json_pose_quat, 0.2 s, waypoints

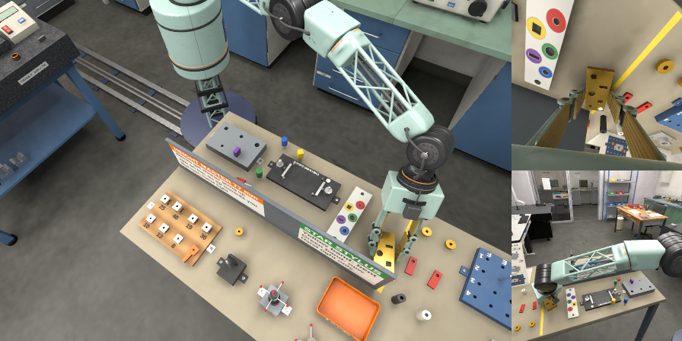R 371 -1162 33, -23 -40 -88, 87 -49 0, 57. Base. Camera -2 -1300 930, 8 49 -87, 96 -27 -6
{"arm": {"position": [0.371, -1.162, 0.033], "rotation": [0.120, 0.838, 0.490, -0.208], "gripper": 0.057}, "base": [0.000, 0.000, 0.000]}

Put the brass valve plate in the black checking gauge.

{"arm": {"position": [0.370, -1.161, 0.043], "rotation": [0.121, 0.837, 0.492, -0.207], "gripper": 0.046}}
